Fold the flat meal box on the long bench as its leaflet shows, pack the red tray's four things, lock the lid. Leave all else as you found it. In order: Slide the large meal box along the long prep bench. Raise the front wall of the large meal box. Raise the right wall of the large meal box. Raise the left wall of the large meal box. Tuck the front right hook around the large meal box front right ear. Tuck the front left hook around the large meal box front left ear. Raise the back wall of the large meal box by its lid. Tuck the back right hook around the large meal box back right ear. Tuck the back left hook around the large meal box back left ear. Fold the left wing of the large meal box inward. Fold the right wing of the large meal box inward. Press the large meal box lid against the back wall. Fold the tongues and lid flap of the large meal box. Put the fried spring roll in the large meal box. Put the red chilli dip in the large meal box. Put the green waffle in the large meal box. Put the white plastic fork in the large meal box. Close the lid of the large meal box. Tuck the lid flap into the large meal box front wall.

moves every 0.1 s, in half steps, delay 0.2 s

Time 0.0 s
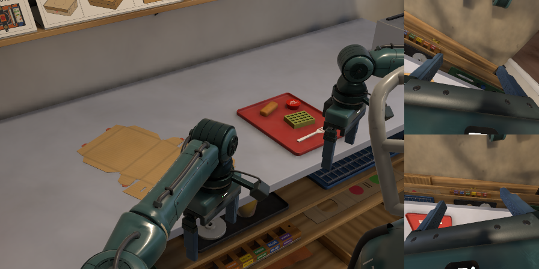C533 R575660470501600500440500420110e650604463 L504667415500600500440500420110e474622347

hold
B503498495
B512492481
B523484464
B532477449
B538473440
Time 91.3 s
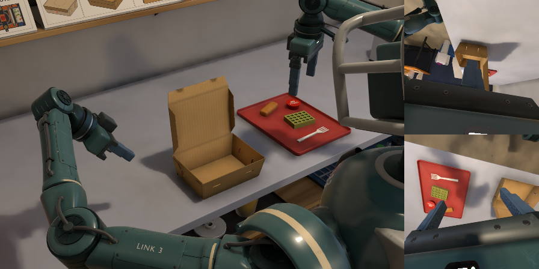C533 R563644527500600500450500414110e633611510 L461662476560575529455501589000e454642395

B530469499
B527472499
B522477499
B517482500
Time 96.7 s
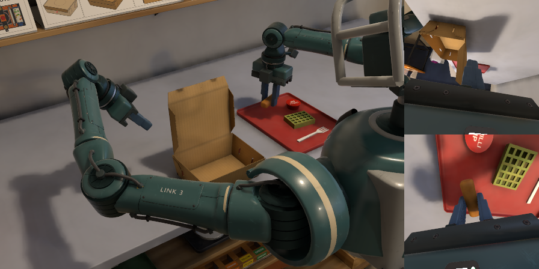C533 R550685569499600500578500438023e619630539 L467662504560575529455501590000e459642420

R484482387499518501500
R484484387499518499500
R482484387499518499500
R482482387497518500500e483482497
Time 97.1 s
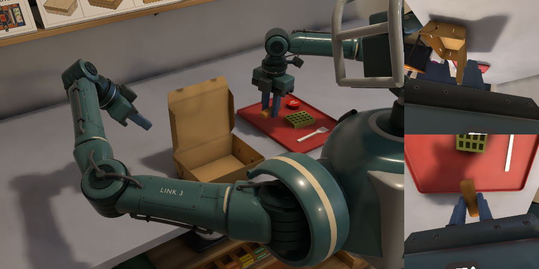C533 R547681544500600500569500428023e623628539 L467662504560575529455501590000e459642420

R480484386497516500500e473480496
R469488391499514499500e453484494
R451494399500512500500e435488489
R431500413500508500500e412494481
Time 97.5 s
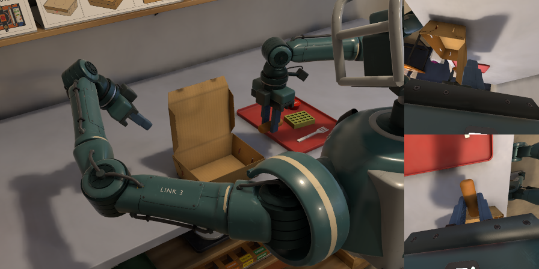C533 R543678520500600499559499420023e616624538 L467662504560575529455501590000e459641420

R417506427e402502474
R420510444497502500500e413502471
R436510460
R464506479
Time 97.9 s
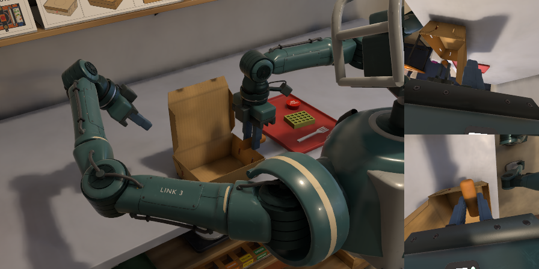C533 R527679503501600499556499417023e597623532 L467662504560575529455501589000e459642420

R489502494
hold
hold
R497530503
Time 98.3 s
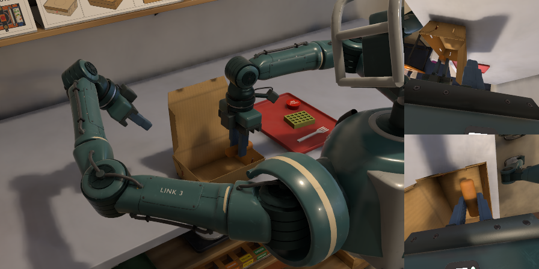C533 R523679500500600498556498417023e592624530 L467662504560575529455501590000e459642420

R494560506
R496572504
R499568501
R500554500
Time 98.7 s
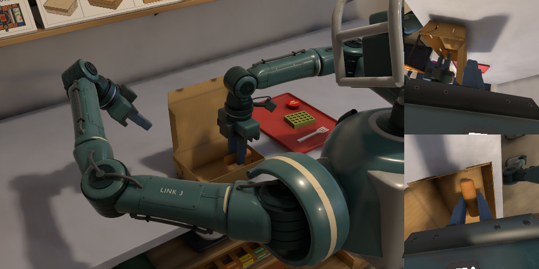C533 R522690500500600498556498417023e592630530 L467662504560575529455501589000e459642420

R501534501
R501514501
R500502500500500500511
hold
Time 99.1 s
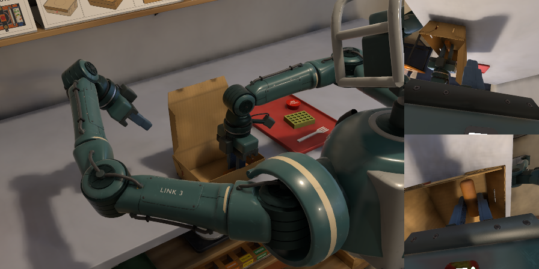C533 R522698500500600498556498417023e591634530 L467662504560575529455501589000e459642420

hold
R500500500
hold
hold
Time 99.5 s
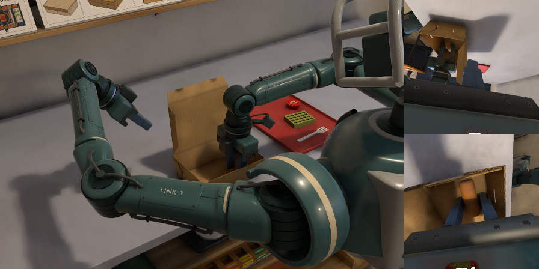C533 R522698500500600498556498417034e591634530 L467662504560575529455501589000e459642420

R501466499e503472500
R503432497
R504416499
R511420503
R540440519
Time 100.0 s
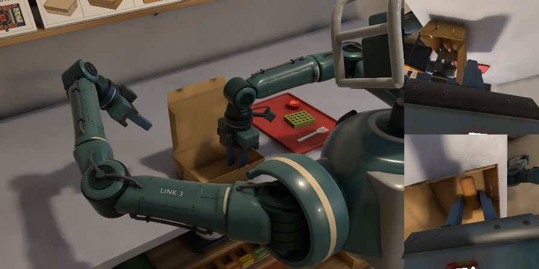C533 R522689500500600498556498417034e592627530 L467662504560575529455501590000e459642420

R570464540
R588482558500502500500e598492531
R590494571500504500505e604496526
R577502587500508500500
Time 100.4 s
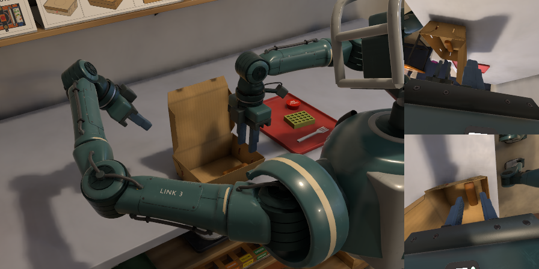C533 R533677507500600498556499417034e607623535 L467662504560575529455501590000e459642420

R562508600499514499508
R554508608500518497500
R548510608501518499505
R544510610500518500500e542504499
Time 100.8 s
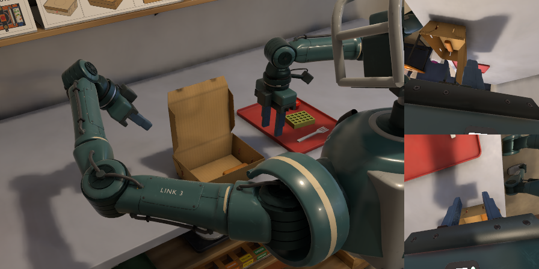C533 R549678528500600498549499413043e625625539 L467662504560575529455501589000e459642420

R544510613500520500505
R545508611503520500500
R547508610501518499504
R545508611501518499500
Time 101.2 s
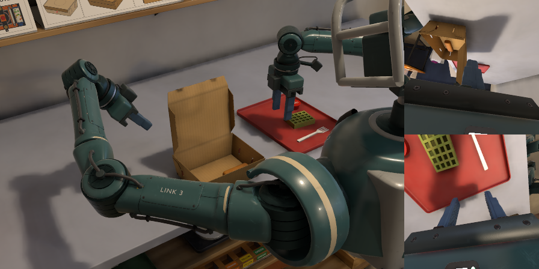C533 R558680552500600498535498407053e633627539 L467662504560575529455501589000e459642420

R542510611503520500505
R542508608503518500500
R538506599503516500500e469502503
R523504559501510501500e479494502
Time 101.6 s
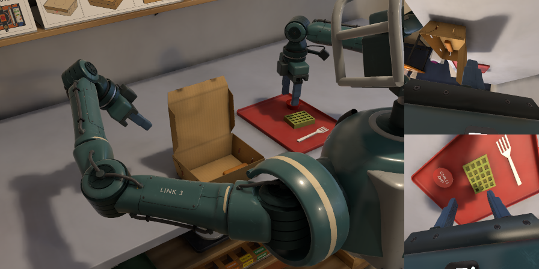C533 R567682577500600499521499402062e631629539 L467662504560575529455501589000e459642420

R504500518e490494502
Re500500500
R497500500501500499500
hold
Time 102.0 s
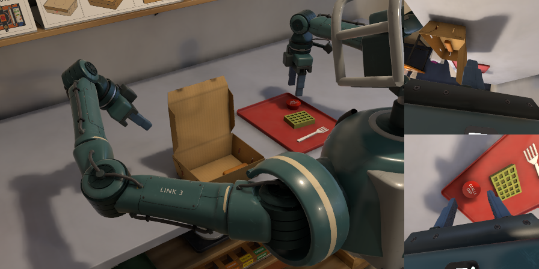C533 R571683588499600499516499401062e628629539 L467662504560575529455501589000e459642420

hold
R499526499500502500500
R499550499500504500500
R500554500
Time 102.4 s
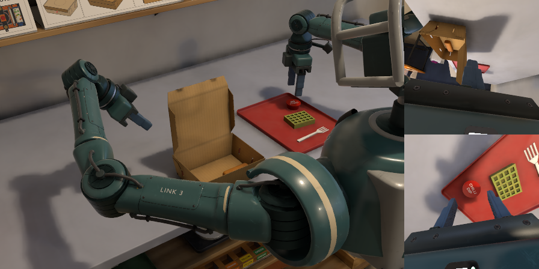C533 R571683588500600499516499401062e628630539 L467662504560575529455501590000e459642420

R500544500500502500500
R500540500
R500536500
R500520500
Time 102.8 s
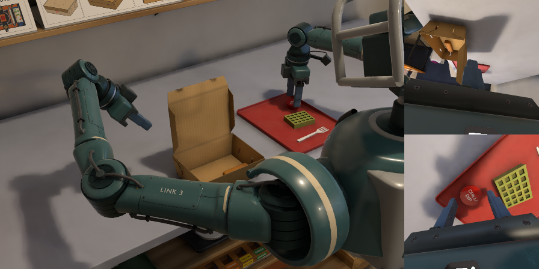C533 R571695588500600499513499401062e628635539 L467662504560575529455501590000e459642420

hold
R500500500
R500500500500500500480
hold
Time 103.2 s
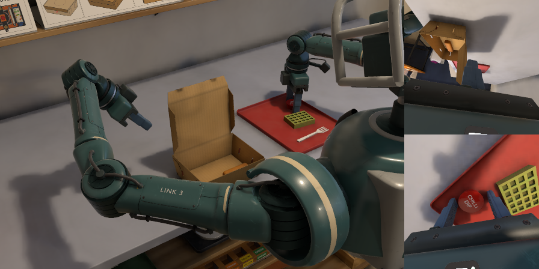C533 R571698588500600499513499401062e628636539 L467662504560575529455501589000e459642420

hold
hold
hold
hold
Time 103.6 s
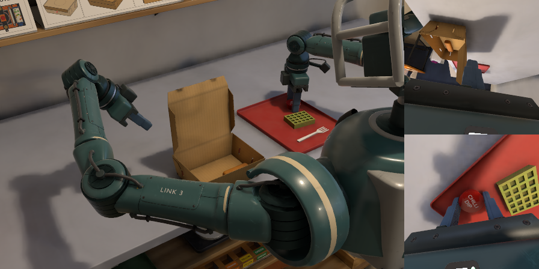C533 R571698588500600499513499401045e628636539 L467662504560575529455501589000e459642420

R499470499
R496440490500504500500
R485438463500516500500e514468500
R474456432500530500500e525470497
R461472406500540500500
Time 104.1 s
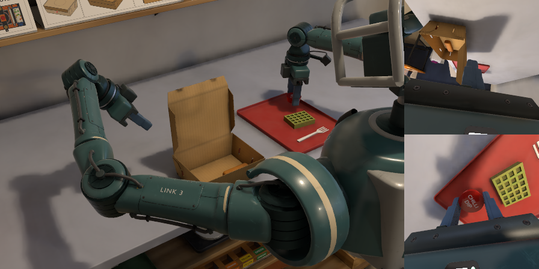C533 R570689584500600499508499400045e630632539 L467662504560575529455501590000e459641420

R455480389499548499500
R453484382497552500500
R452484383499552501500e492488500
R452484383500552500500e480484500
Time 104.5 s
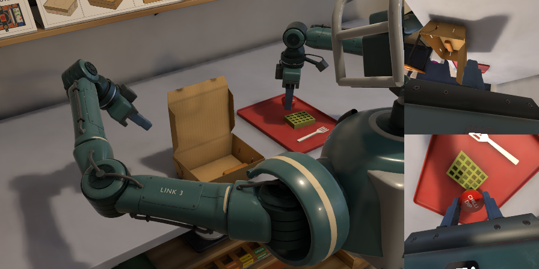C533 R561683561500600499474499404045e633629539 L467662504560575529455501590000e459642420

R452484380497552500500e466484500
R452484380497552500500e459482499
R448484382499550501500e446482498
R436488390499546501500e428482494
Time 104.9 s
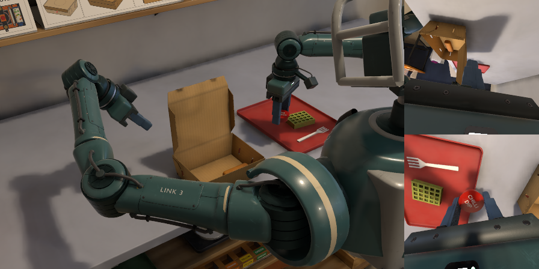C533 R552679535500600499438500421045e627625539 L467662504560575529455501590000e459642420

R424492403499540499500e408486488
R403500428499526499500e389490479
R388506455499514501500
R394510474
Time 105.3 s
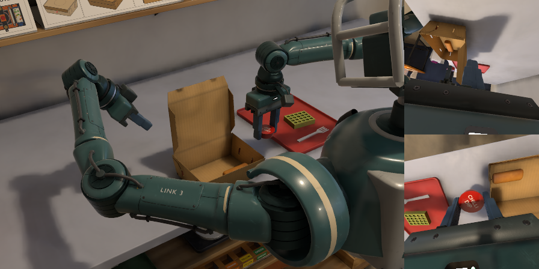C533 R535678513501600499419500442045e607621535 L467662504560575529455501590000e459641420

R412510487
R449506495
hold
hold
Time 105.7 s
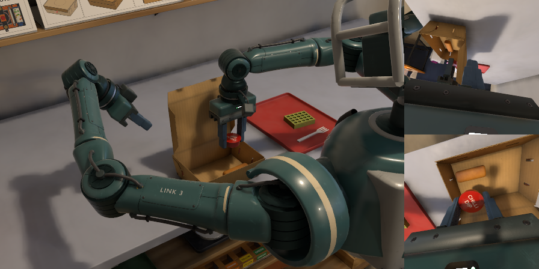C533 R517679508501600498417500444045e590623528 L467662504560575529455501589000e459642420

hold
hold
hold
R497530503
R494562506
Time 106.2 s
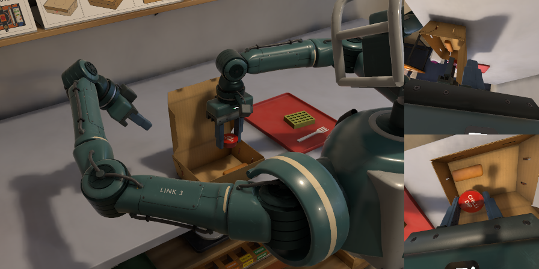C533 R517679509500600498417499444045e590623529 L467662504560575529455501589000e459642420

R496574504e496532501
R499570501e494528500
R500552500
R500532500
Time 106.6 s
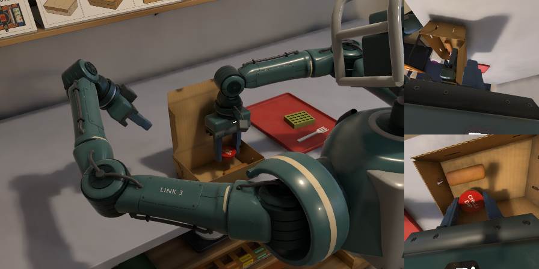C533 R516694509500600498417499444045e589630529 L467662504560575529455501589000e459641420

R500514500
R501504501500500500511
hold
hold
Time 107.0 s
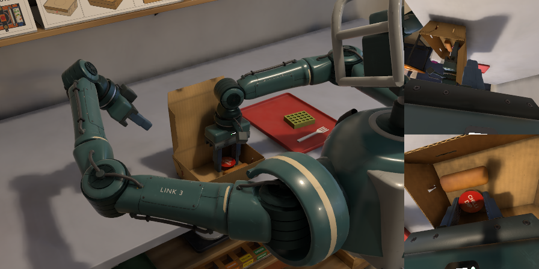C533 R516698509500600498417499444045e589632529 L467662504560575529455501589000e459642420

hold
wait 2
R500468497
R501434496
R503418497
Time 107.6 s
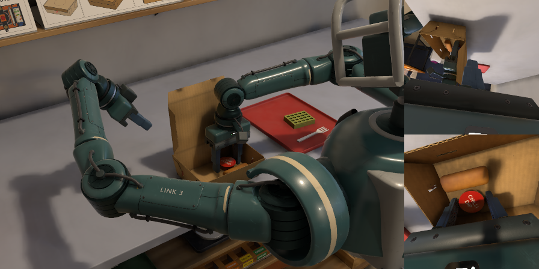C533 R517698509500600498417499444056e589631529 L467662504560575529455501589000e459642420

R510422498
R541440504e540464514
R575460509e570470526
R598480517500498500500
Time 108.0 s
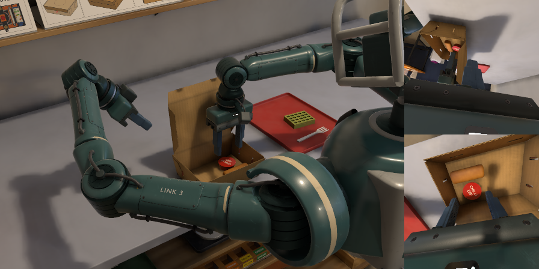C533 R519681509500600498417499444056e594623530 L467662504560575529455501589000e459642420

R608492527500492500503
R602502547499472499500
R590506568499452499500
R576510585500434497500e585514507
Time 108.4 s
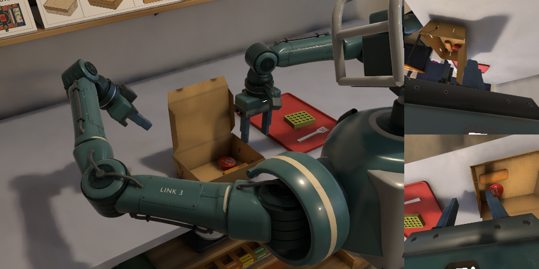C533 R540677515499600499420499439059e616622537 L467662504560575529455501590000e459641420

R565512597501424499505e571512502
R559512600500420500500e562516499
R559514600500418500503e549516498
R561514601501418499500
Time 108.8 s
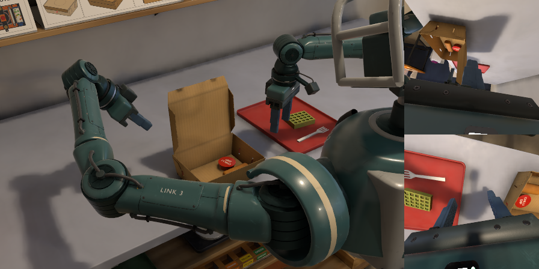C533 R555679535500600499460499408064e632626539 L467662504560575529455501589000e459642420

R559512600501418499503
R556510594501422501500
R548508583501432501500
R529504551503458500500
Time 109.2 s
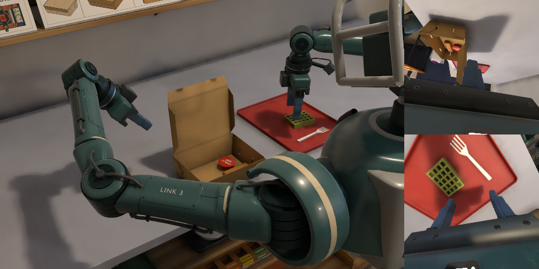C533 R568682557500600499521499402070e641629538 L467662504560575529455501589000e459641420

R509502517501484499500
hold
hold
hold
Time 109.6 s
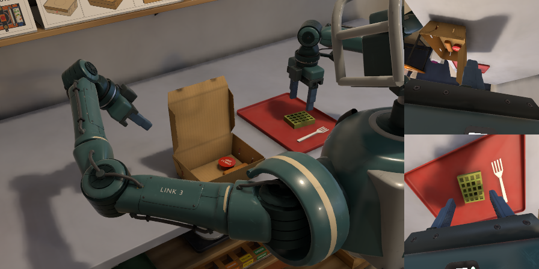C533 R573682567500600499545499411070e642630538 L467662504560575529455501589000e459641420

R499500499
hold
R499500499
hold
R499500499
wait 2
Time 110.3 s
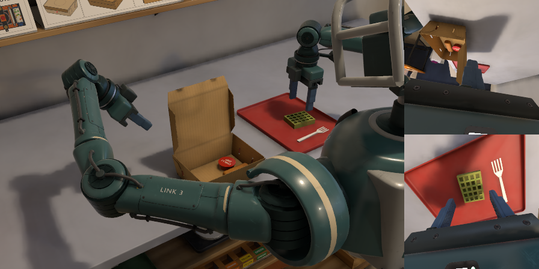C533 R572682566500600499545499411070e642630538 L467662504560575529455501589000e459641420

R500526500500502500500
R501550499500504500500e503514500
R501554499500504500500e503514500
R501544499e503516500
R500540500e500512500
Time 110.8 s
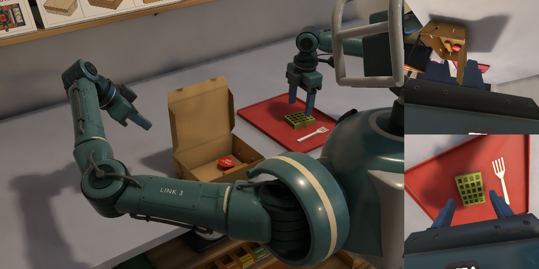C533 R572690566500600499544499410070e642632538 L467662504560575529455501590000e459642420

R500536500e499512501
R500522500
hold
hold
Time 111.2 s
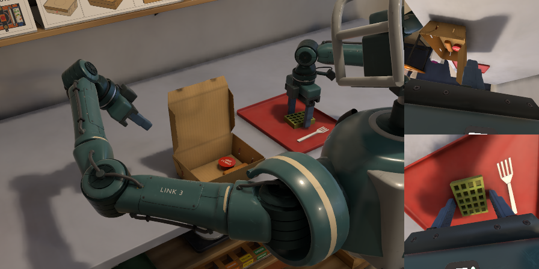C533 R573698566500600499543499410070e642635538 L467662504560575529455501589000e459641420

R500500500500500500479
hold
hold
hold
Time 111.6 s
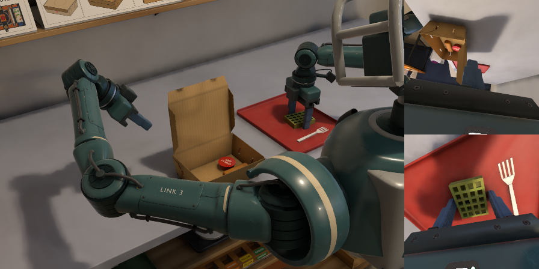C533 R572698566500600499543499410057e642635538 L467662504560575529455501590000e459641420

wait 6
R501500501
hold
hold
hold
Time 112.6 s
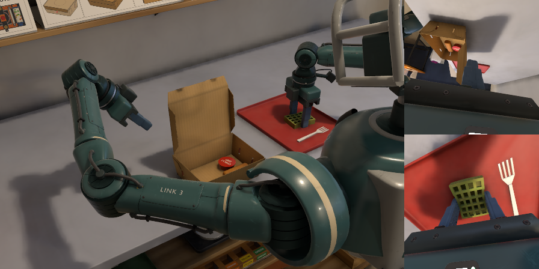C533 R573698566500600499543499410049e642635538 L467662504560575529455501589000e459641420

R499470499500502500500
R496442493500506500500
R481438468500524500500
R464450440500546500500
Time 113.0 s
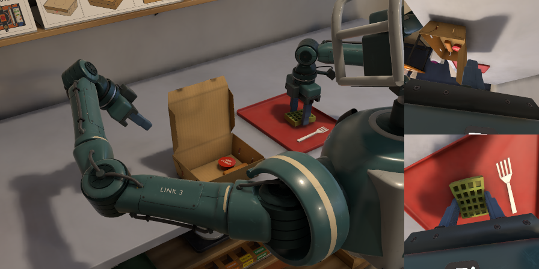C533 R572692565500600499541500409049e642633538 L467662504560575529455501590000e459641420

R448464416500566500500e477478503
R441474400499580499500e462478505
R438480395499586499500e453480505
R436480393500588500500
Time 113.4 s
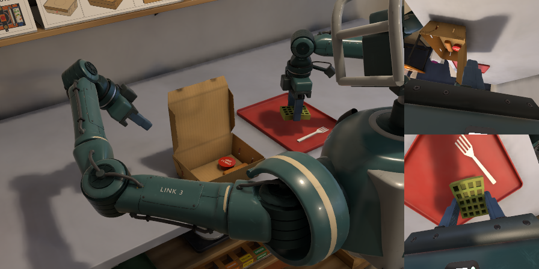C533 R563683548500600499496499400049e637628538 L467662504560575529455501590000e459642420

R436480393499586501500
R434480396499584501500
R422484402499572501500
R411490413500554500500e395480484
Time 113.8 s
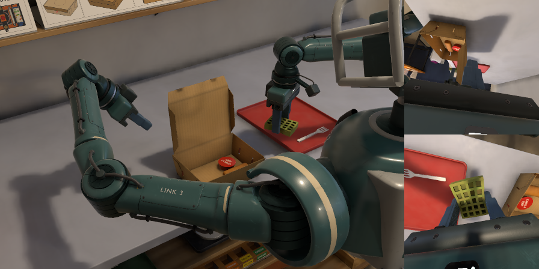C533 R549678524500600499436500423049e623624538 L467662504560575529455501590000e459642420

R399498429499534499500e388484475
R390504443499514501500e388494466
R385508449499504501500
R386508453
